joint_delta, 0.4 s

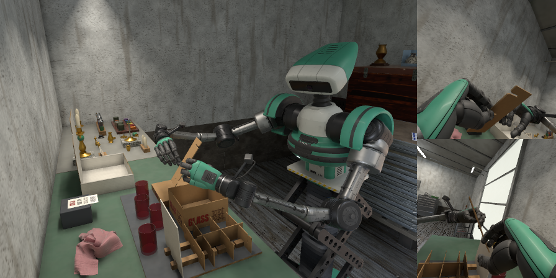R joints 65 34 -28 57 121 -81 -49, 606 -169 262, -11 73 -67, 44 64 63, 22, tips 15 29 124, 21 65 126, 4 65 125, -12 66 122, -28 68 109. L joints 43 11 -23 84 103 -34 -11, 615 -43 297, 4 -99 -13, -83 4 -56, 0, tips 15 -38 125, 21 -53 126, 4 -54 125, -12 -48 121, -28 -49 110. Torso joints 249. Base. Camera 975 748 651, -46 -84 -29, -87 49 -2

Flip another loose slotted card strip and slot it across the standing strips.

R365508595587596635587500t500500500i500500500m500500500r500500500l500500500 L470423531449626474330500t500494498i500504498m500501499r500501500l500499500 B500500500
